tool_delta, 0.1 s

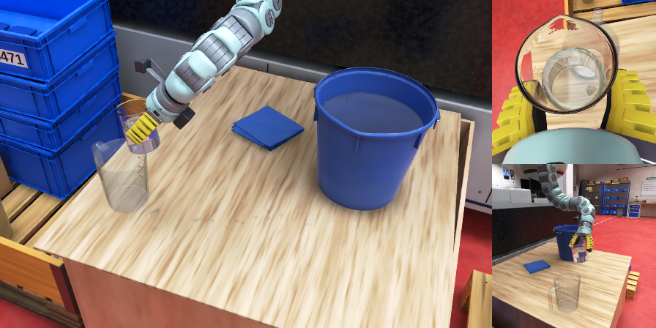R -195 627 847, -61 78 15, 32 6 95, 60. Camera 1444, 2 65 76, 100 -2 0

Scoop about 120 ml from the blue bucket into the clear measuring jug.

R490501512500500500490
